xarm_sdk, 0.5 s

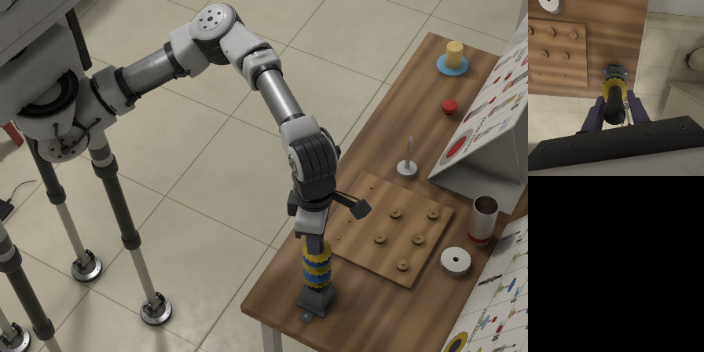R 762 111 229, 2 0 -100, 40 -92 1, 38. Camera 1260 -591 1528, -40 46 -79, 80 60 -5
arm.set_servo_cartesian([761.6, 111.5, 228.9, 179.6, -0.9, 23.7])
arm.set_gripper_position(296)

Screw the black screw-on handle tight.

arm.set_servo_cartesian([761.9, 111.7, 229.3, 179.2, -0.2, 81.9])
arm.set_gripper_position(165)
